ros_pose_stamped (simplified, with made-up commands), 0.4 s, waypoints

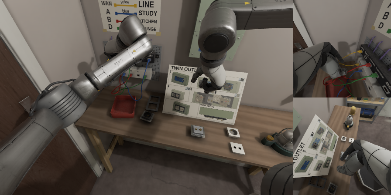R 484 -346 1132, 62 10 -78, -50 -71 -49, 11, tips 15 31 134, 16 70 135, 7 47 80, -11 44 71. L 794 -78 1141, 51 -22 -83, -37 -93 2, 11, tips 15 -31 134, 17 -70 135, 7 -47 80, -11 -44 71. Base. Head -17 41. Camera 137 -28 1423, 72 -22 -65, -29 -96 0
right_pose: {position: {x: 0.4842, y: -0.3460, z: 1.1316}, orientation: {x: -0.879, y: 0.342, z: -0.286, w: 0.170}}
right_gripper: {position: 0.0113}
right_thumb: {thumb_x: 0.0154, thumb_y: 0.0313, thumb_z: 0.1338}
right_index: {index_x: 0.0164, index_y: 0.0704, index_z: 0.1351}
right_middle: {middle_x: 0.0070, middle_y: 0.0472, middle_z: 0.0803}
right_ring: {ring_x: -0.0110, ring_y: 0.0438, ring_z: 0.0712}
left_pose: {position: {x: 0.7941, y: -0.0780, z: 1.1409}, orientation: {x: 0.939, y: -0.179, z: 0.286, w: 0.063}}
left_gripper: {position: 0.0113}
left_thumb: {thumb_x: 0.0154, thumb_y: -0.0311, thumb_z: 0.1341}
left_index: {index_x: 0.0166, index_y: -0.0705, index_z: 0.1351}
left_middle: {middle_x: 0.0068, middle_y: -0.0468, middle_z: 0.0798}
left_ring: {ring_x: -0.0111, ring_y: -0.0438, ring_z: 0.0709}
base: {forward: 0.0000, left: 0.0000, turn_left: 0.000}
head: {pan: -0.296, tilt: 0.707}

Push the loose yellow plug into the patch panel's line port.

finished: true
